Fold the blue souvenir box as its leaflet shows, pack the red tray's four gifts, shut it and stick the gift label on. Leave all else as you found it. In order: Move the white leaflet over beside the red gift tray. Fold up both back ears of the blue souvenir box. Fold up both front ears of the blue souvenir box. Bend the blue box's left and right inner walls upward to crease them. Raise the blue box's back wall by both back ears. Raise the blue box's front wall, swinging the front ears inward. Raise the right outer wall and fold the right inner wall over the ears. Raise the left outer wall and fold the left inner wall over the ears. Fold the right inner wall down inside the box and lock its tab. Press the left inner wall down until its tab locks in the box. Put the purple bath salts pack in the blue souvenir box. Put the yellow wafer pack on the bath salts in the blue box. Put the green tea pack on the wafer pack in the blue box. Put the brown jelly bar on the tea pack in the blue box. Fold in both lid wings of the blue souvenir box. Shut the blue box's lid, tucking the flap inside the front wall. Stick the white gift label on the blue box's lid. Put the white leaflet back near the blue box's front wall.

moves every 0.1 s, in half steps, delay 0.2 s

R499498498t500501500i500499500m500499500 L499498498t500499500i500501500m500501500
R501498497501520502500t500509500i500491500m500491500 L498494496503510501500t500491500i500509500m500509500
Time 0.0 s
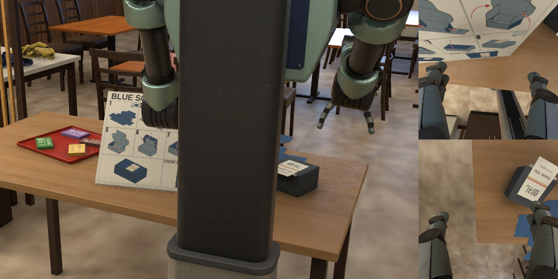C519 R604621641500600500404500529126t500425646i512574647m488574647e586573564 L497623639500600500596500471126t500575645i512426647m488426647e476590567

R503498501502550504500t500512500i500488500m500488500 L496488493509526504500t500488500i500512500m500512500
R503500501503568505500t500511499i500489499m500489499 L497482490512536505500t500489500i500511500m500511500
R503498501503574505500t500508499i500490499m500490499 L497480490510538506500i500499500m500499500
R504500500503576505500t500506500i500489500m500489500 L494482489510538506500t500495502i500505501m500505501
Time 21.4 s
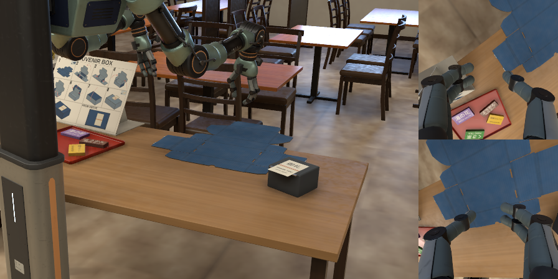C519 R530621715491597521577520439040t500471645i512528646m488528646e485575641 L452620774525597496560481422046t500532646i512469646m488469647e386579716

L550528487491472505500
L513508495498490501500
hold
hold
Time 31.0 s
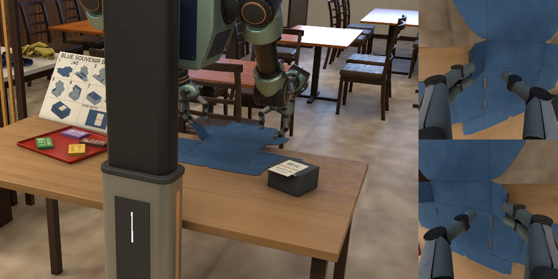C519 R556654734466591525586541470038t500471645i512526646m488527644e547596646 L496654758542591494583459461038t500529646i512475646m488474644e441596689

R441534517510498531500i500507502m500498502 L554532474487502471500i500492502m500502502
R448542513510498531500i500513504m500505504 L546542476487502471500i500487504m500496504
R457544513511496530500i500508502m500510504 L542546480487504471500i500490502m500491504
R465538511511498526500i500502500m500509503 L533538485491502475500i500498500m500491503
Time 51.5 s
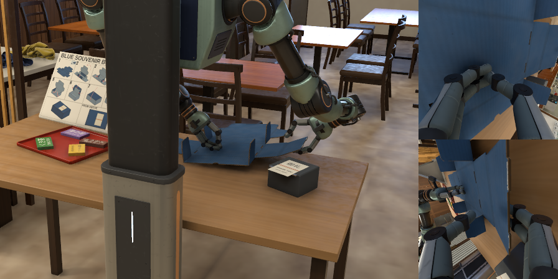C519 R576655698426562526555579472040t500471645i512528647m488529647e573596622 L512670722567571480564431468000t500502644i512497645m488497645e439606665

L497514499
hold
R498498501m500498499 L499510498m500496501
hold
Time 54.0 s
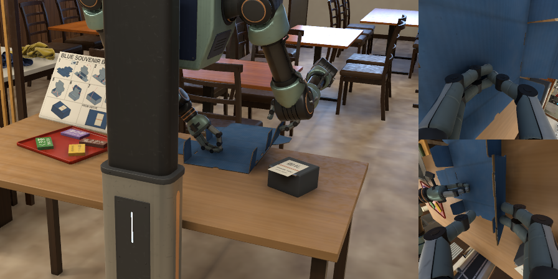C519 R566639704442580515575559470039t500471645i512528647m488526646e566599625 L512672722567572481565431468000t500508644i512499645m488501643e440606665

R486460507505500493500
R444458523511500494500
R450474517 Lt500499500
R481488508 Lt500499500
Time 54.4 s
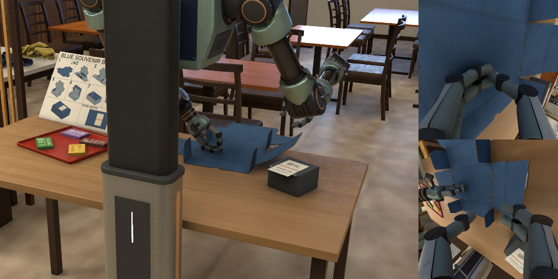C519 R569633704445582517577557472040t500471645i512528647m488528647e566599624 L512672722567572481565431468000t500508643i512499645m488501642e440606665

Lt500499500
Lt500499500
Lt500499500m500489504
Lt500500499
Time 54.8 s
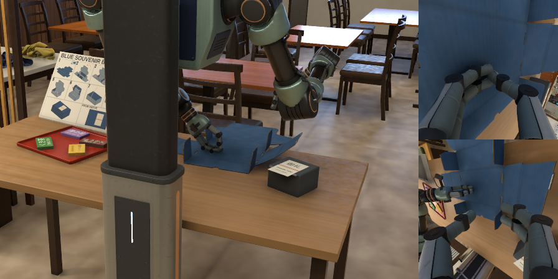C519 R565630706446582518577557473040t500471645i512528647m488528647e565600624 L512672722567572481565431468000t500508644i512499645m488501642e440606665

R498500501 Lt500500499
R499502503 Lt500501500
Lt500500501
hold
R498498501
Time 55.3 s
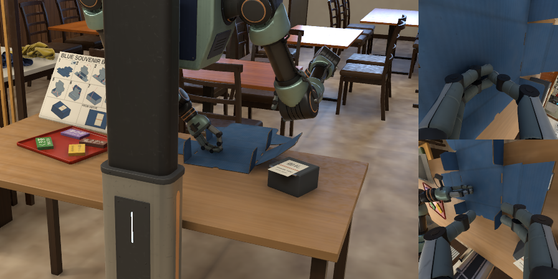C519 R565631706446582518577557473040t500471645i512528647m488528647e565600625 L512672722567572481565431468000t500509643i512499645m488501642e440606665

hold
R480510506503500501500t500505500i500495500m500494500 L497502499500500500500t500502500i500496501m500486504
R449532515506500503500 L496484500499496503500t500512501i500487502m500477505
R425548521509498504500i500495500m500494500 L487468505499496503500t500523501i500479502m500469505
R420552519509498504500t500504500i500495500m500494500 L477460508499496503500t500523501i500477501m500475503
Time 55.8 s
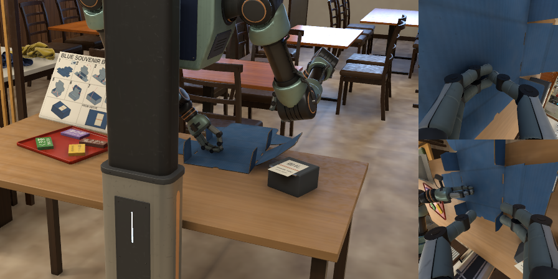C519 R558635709444580521576559475032t500475645i512524647m488523647e561602625 L512670722566573482567432470008t500515645i512492646m488489645e440606664

R422556516510500506500t500504500i500495500m500494500 L465458511498496505500t500514500m500484500
R438560512512500510500t500504500i500495500m500494500 L457462513498498505500t500505500m500494500
R447562510510500511500t500504500i500495500m500494500 L448464518499498507500t500499500
R448552513506500508500t500504500i500495500m500494500 L439470521499500507500m500501500
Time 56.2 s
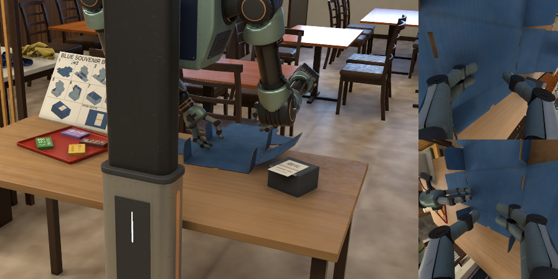C519 R544647712440576526573565480022t500479645i512520647m488518647e548606624 L505663725564575483570434472045t500533645i512473647m488469647e436607663

R445544515505500504500t500504500i500495500m500494500 L432474525499500507500t500498500
R442530519502500499500t500504500i500495500m500494500 L428476526500500509500m500502500
R443526516t500504500i500495500m500494499 L427482525498500510500t500499500
R451528514500500496500t500504500i500495500m500494499 L427492525499500512500t500499500
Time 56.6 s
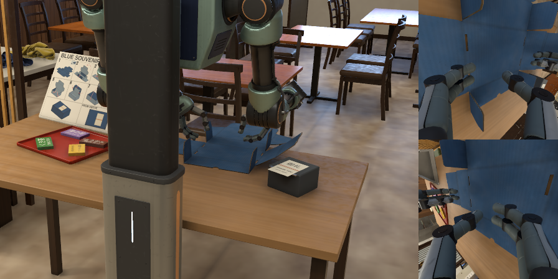C519 R532656716437573528571568482011t500484645i512514647m488511647e539606626 L491657731559579483574439472043t500531645i512472647m488470647e427608667

R463536511t500504500i500495500m500495500 L428498526502500512500t500499500m500501500
R476542506t500504500i500495500 L428498526502500512500t500499500
R489542501t500504500i500495500 L432502525502500512500t500499500m500501499
R497530499t500504500i500496500 L440506520502500512500t500499500
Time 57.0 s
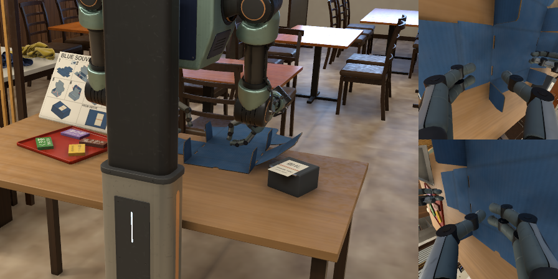C519 R524665719439574527572567482001t500489645i512508647m488505647e533606629 L474656737552584483579446472042t500530645i512472647m488471647e416606672

R501522497t500504500 L448512516502500512500m500501500
R501520497t500501499i500498499m500498499 L459518512502500512500
R501520497t500507497i500493497m500493497 L464524510502500512500
R502520499t500514493i500488494m500488494 L466524509504500512500
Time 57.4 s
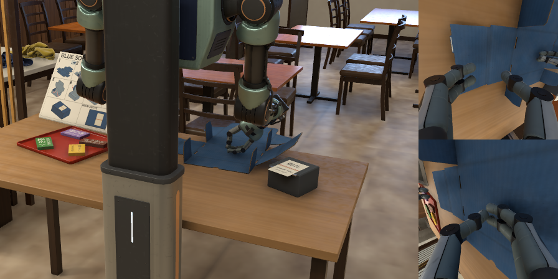C519 R523671719439574527572567482000t500493645i512505647m488504647e534605631 L463659741544589485584454471041t500530645i512472647m488472647e411605675

R501516497t500519489i500485492m500486492 L474518507502500508500
Rt500513493i500491495m500493496 L490510503
Rt500506497i500498499m500500499 L499502503501500502500
Rt500499500i500503501m500505502
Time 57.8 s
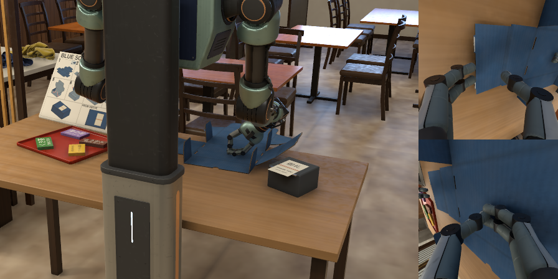C519 R524673719439574528573566482000t500495644i512500644m488497644e535605632 L457664743539591486586459471040t500530645i512472647m488472647e410604676

hold
Rm500505502 L501510497502500499500
Rt500501499m500506502 L504528498505500497500
L505534497507500496500
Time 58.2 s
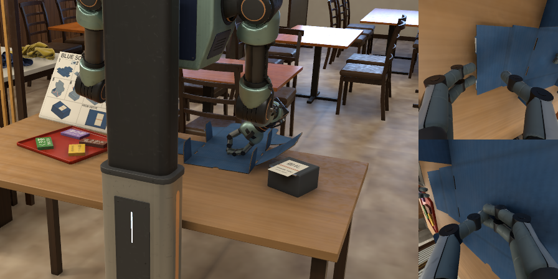C519 R524673719439575528573566482000t500492645i512500645m488498644e535605632 L458664743538591486586459470040t500530645i512472647m488472647e410604676

L505524497
L509514495499500494500
Rt500501500 L513502495495500482500
L512494496491502475500
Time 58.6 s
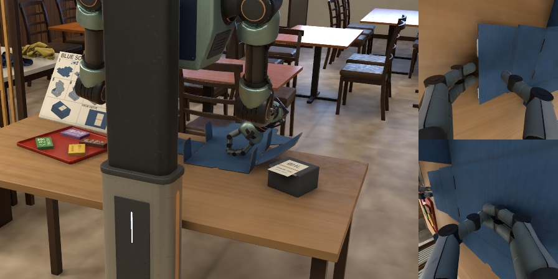C519 R524673719439575528573566482000t500491644i512500644m488498644e535605632 L459670742542590489585457469040t500530645i512472647m488472647e411605674

Rm500507502 L512490496491502471500
Ri500502501 L510482497489500470500
Rt500501499 L510474497486500469500
L511470499486500473500
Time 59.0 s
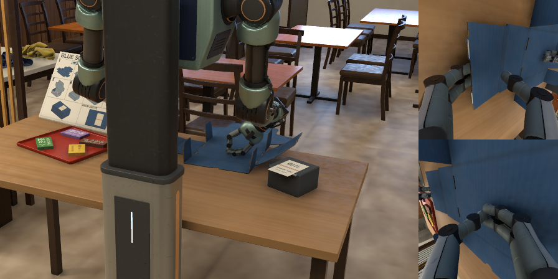C519 R524673719439575528573566482000t500491644i512500645m488498643e535605632 L462667741561577481572436473041t500529645i512472647m488472647e408603677

L511468499488500481500
Rt500501500 L512464498490500489500
Rt500501500m500508503 L514460497490500494500
Rt500500499 L516460496491500496500
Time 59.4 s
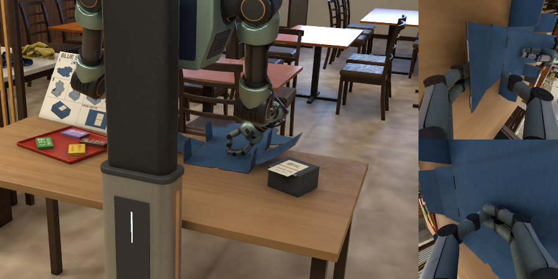C519 R524673719439575528573566481000t500491644i512500645m488498643e535605632 L464661741570567475564426479041t500529645i512471647m488472647e406602680

Rt500500499 L518460495492500497500i500501500m500501499
L521460493496500500500
L527460491500500504500
L532462488501502506500
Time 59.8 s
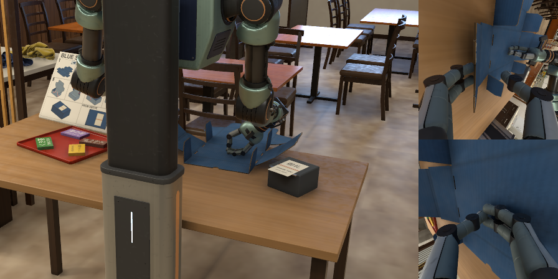C519 R524673719439575528573566481000t500490643i512500644m488497643e535605632 L468652740571565472563424483041t500529645i512471647m488471647e407602680

Ri500502501 L536462488502502508500m500502500
L542462485503500510500
L550464483505500513500m500502500
Rt500500501m500509503 L552468482504502516500
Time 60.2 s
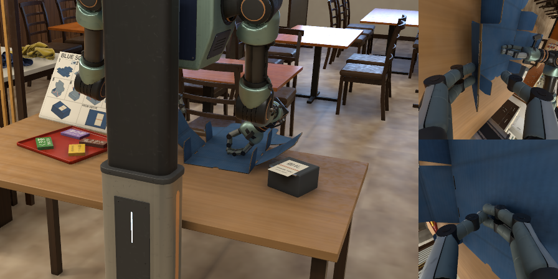C519 R524673719439575528573566481000t500490643i512500644m488497643e535605632 L476644737567570473567428481041t500529645i512471647m488471647e411604678

L555470480504502516500i500502500m500502500
L556478482507502517500
L558482481508502519500i500502499
L536490488506500515500
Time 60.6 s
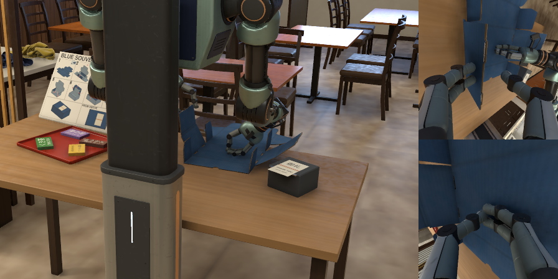C519 R524673719439575528573566481000t500490644i512500645m488497643e535605632 L487638733557578475575438478040t500529645i512472647m488472647e425605675

L498498501500500504500
L459508512498500496500
L431514523499500494500
Rt500499499 L423512525497500495500i500499501
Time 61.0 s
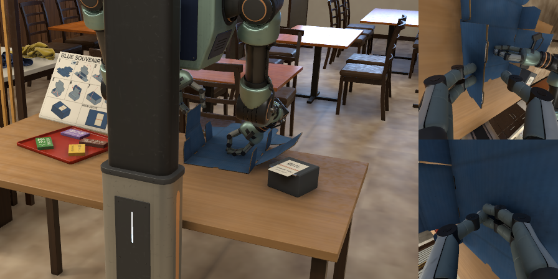C519 R524673719439574528573566482000t500490644i512500645m488497643e535605632 L488638733553582477578443477039t500529645i512473646m488473647e428605675

L431500523499500498500m500499500
Rt500499500m500509503 L449488520502500504500
L474476518503500505500
L510468519505500509500
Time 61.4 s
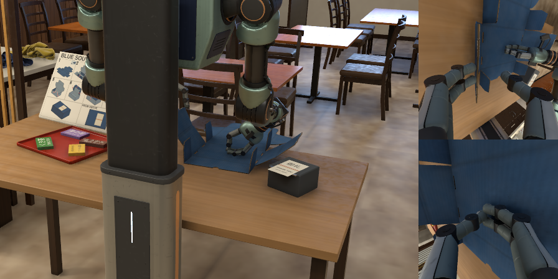C519 R524673719439575528573566481000t500489643i512500645m488497642e535605632 L473638739553581477578442477040t500529645i512472647m488472647e414604679

Rm500510504 L557466522505502513500
L566476518503502510500
L538488507503500505500
L507498501
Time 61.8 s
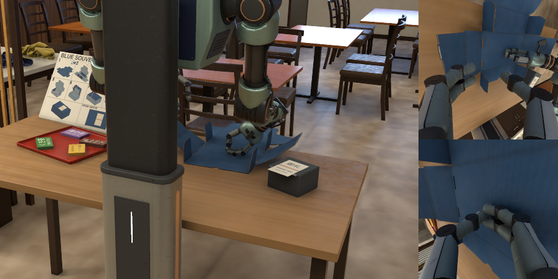C519 R524673719439574528573566482000t500489644i512499645m488497642e535605632 L481632743548585478581448475040t500529645i512472647m488472647e425602684

hold
hold
hold
hold
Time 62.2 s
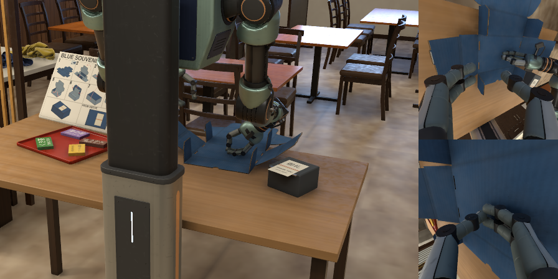C519 R524673719439575528573566482000t500489644i512500645m488497642e535605632 L482632743547586479582449474040t500529645i512472647m488472647e426602684

L503500501
hold
hold
L500500500
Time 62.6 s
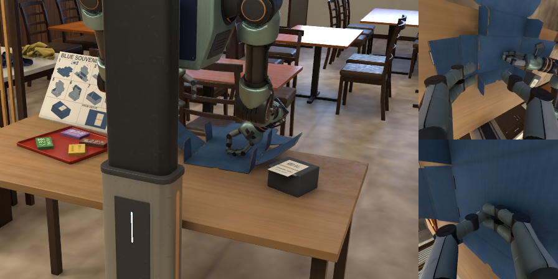C519 R524673719439574528573566482000t500489644i512500645m488497642e535605632 L482632743547586479582449474040t500529645i512472647m488472647e426602684

hold
R498506496 L503502501
R503488496498500501500t500494501i500509502m500516505 L512510505499500503500
R508466494497502499500t500484501i500518502m500526505 L522518511
R519450492496502497500t500479501i500525501m500527502 L527520513500500504500
R529442494494500497500i500521501m500521501 L527520513501502506500
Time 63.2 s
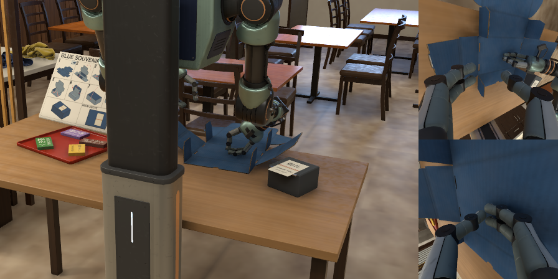C519 R524670719440575527573566480009t500483645i512507646m488511647e534606630 L485635745546586478582449475040t500529645i512472647m488472647e429601685

R542438494491500491500t500492500i500513500m500511500 L527520513500502504500
R554436496489500488500t500498500 L527522513500500504500
R558442503487500489500t500501501 L527522513501500506500
R563450512487500489500m500500499 L527522513
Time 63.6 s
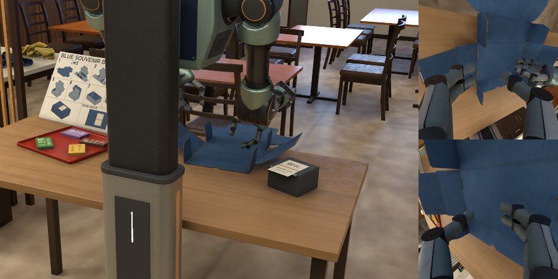C519 R535655718446581521577558475044t500468645i512527647m488530647e537605630 L491640748542588478584453474040t500529645i512472647m488472647e436598688

R568464523486500487500m500499499 L528522515500500504500
R571478533486500487500t500501500m500499500 L525522514501500506500
R565488543485500488500 L525522514501500506500
R551498546485498490500 L524522512
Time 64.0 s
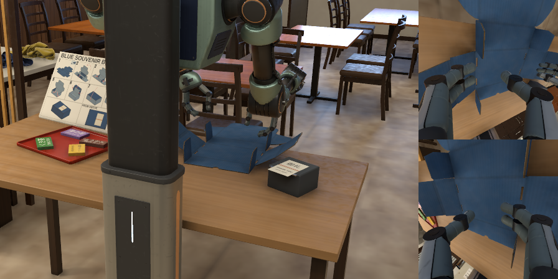C519 R549649723453587514582549470042t500469646i512528646m488529646e546599641 L497645751539589478586456474040t500529645i512472647m488472647e442594691

R536502547489498492500t500502500m500499500 L522518511499500503500
R526508545493500495500 L518516509500500504500
R519508535495500496500t500501500 L515512508
R509502518m500499500
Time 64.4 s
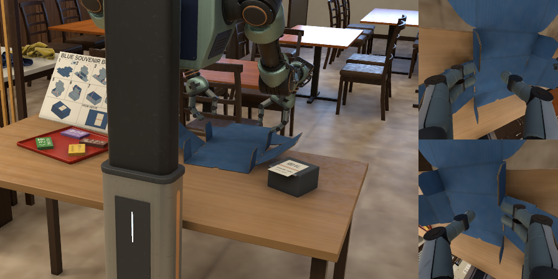C519 R558650733457590505584542466041t500471646i512528646m488529647e553586656 L502650754536590477587459474040t500529645i512472647m488472647e447590695

R501500502499500498500
hold
L498498496
R498504496t500506500i500495500m500495500 L499506498t500496500i500506500m500505500
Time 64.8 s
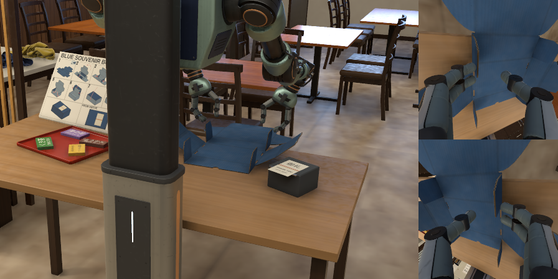C519 R560651736458591504585540466040t500471646i512528646m488528647e555581661 L503651755536591477587459474040t500529645i512472647m488472647e448588696

R496530497 L498530501
R496548500t500506500i500495500m500495500 L496548500t500496500i500506500m500505500
R496544500502500499500t500506500i500495500m500495500 L495544498t500496500i500506500m500505500
R496528497t500506500i500495500m500495500 L496530497t500496500i500506500m500505500
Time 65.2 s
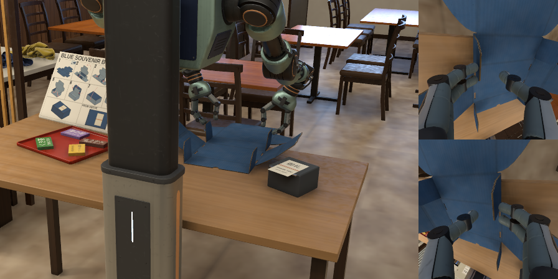C519 R559657736458591504585541466030t500477646i512523646m488524647e556578664 L503657755535591477587459474032t500526645i512477647m488476647e448587698

R496512493t500506500i500495500m500495500 L496514497t500496500i500506499m500505500
Rt500506500i500495500m500495500 Lt500496500i500506499m500505500
Rt500506500i500495500m500495500 Lt500496500i500505500m500505500
Rt500506500i500495500m500495500 L500496496t500496500i500504500m500505500
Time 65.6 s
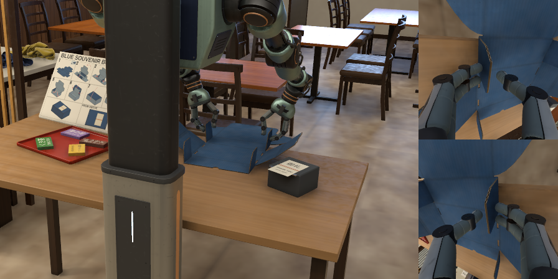C519 R559662736459591504585540466017t500484646i512518646m488518647e557572667 L502662756536591477587459474021t500521645i512484646m488482647e448586699

Rt500506500i500495500m500495500 Lt500496500i500505500m500505500
Rt500506500i500495500m500494500 Lt500496500i500505500m500505500
Rt500506500i500495500m500494500 Lt500496500i500505500m500505500
Ri500495500m500494500 Lt500496500i500505500m500505500
